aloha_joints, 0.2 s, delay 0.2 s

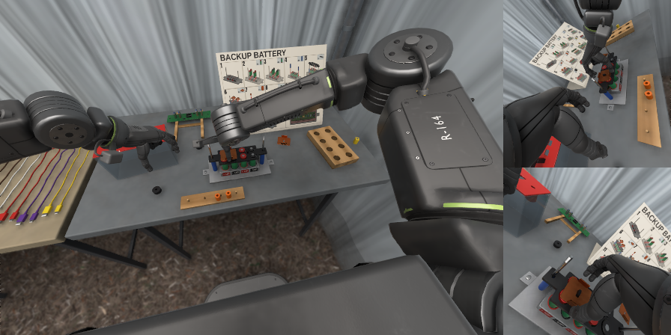R joints 107 21 -114 110 59 -69 100, 515 -12 99, 1 1 -100, 100 0 1, 54, tips 13 6 104, 20 73 106, 5 72 105, -8 34 56, -18 33 49. L joints 123 60 -123 124 90 -43 18, 465 160 157, 0 0 -100, -71 71 0, 68, tips 12 1 104, 20 -80 106, 5 -80 105, -9 -34 55, -18 -33 50. Torso joints 625. Base. Camera 127 -13 507, 59 -12 -80, -19 -98 0
[2.144, 1.049, -2.140, 2.156, 1.577, -0.747, 0.319, 0.85, 0.012, 0.001, 0.104, 0.020, -0.080, 0.106, 0.005, -0.080, 0.105, -0.009, -0.034, 0.055, -0.018, -0.033, 0.050, 1.861, 0.363, -1.986, 1.922, 1.023, -1.211, 1.738, 0.67, 0.013, 0.006, 0.104, 0.020, 0.073, 0.106, 0.005, 0.072, 0.105, -0.008, 0.034, 0.056, -0.018, 0.033, 0.049, 0.625, 0.000, 0.000, 0.000]

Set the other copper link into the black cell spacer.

[2.144, 1.048, -2.140, 2.154, 1.578, -0.746, 0.319, 0.85, 0.012, 0.001, 0.104, 0.020, -0.079, 0.106, 0.005, -0.080, 0.105, -0.009, -0.034, 0.055, -0.018, -0.033, 0.049, 1.912, 0.450, -1.987, 1.807, 1.121, -1.179, 1.595, 0.67, 0.013, 0.006, 0.104, 0.020, 0.074, 0.106, 0.005, 0.072, 0.105, -0.008, 0.034, 0.055, -0.018, 0.033, 0.050, 0.625, 0.000, 0.000, 0.000]
